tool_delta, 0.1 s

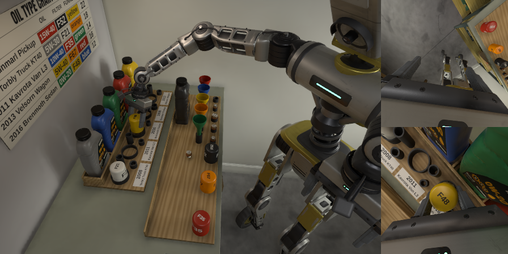R -237 732 794, -21 94 -28, -81 0 59, 55. L 277 458 232, 0 100 0, -50 0 86, 110. Base. Camera 812, 0 69 72, 100 0 0

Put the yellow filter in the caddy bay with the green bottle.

R496501514500499500490 L500500500 B500500500
